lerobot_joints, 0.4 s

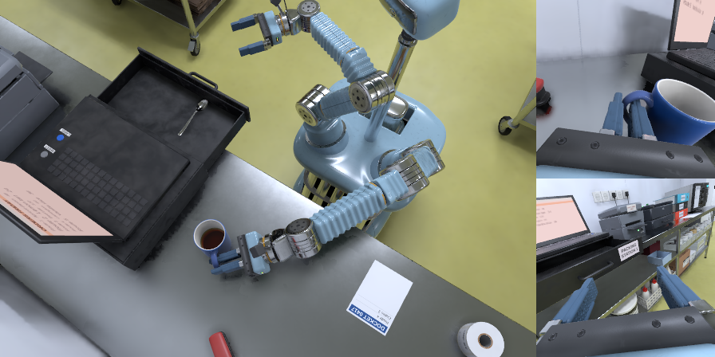R joints 103 -60 -17 135 79 74 88, 145 -447 80, 76 -64 -9, -65 -76 -2, 94. L joints -27 41 -3 55 29 23 134, 736 -97 59, 72 -65 -24, -67 -74 1, 14. Torso joints 247. Camera 804 149 1037, -31 -25 -92, -56 83 -4
{"right_j1.pos": 103.0, "right_j2.pos": -59.6, "right_j3.pos": -17.2, "right_j4.pos": 134.6, "right_j5.pos": 79.4, "right_j6.pos": 74.2, "right_j7.pos": 87.7, "right_grip.pos": 100, "left_j1.pos": -27.5, "left_j2.pos": 41.1, "left_j3.pos": -3.0, "left_j4.pos": 55.4, "left_j5.pos": 28.6, "left_j6.pos": 22.7, "left_j7.pos": 134.0, "left_grip.pos": 15, "t1.pos": 246.8}

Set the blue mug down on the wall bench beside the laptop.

{"right_j1.pos": 103.0, "right_j2.pos": -59.6, "right_j3.pos": -17.1, "right_j4.pos": 134.6, "right_j5.pos": 79.4, "right_j6.pos": 74.2, "right_j7.pos": 87.7, "right_grip.pos": 100, "left_j1.pos": -27.4, "left_j2.pos": 41.1, "left_j3.pos": -2.9, "left_j4.pos": 55.9, "left_j5.pos": 28.5, "left_j6.pos": 22.2, "left_j7.pos": 133.5, "left_grip.pos": 26, "t1.pos": 246.6}
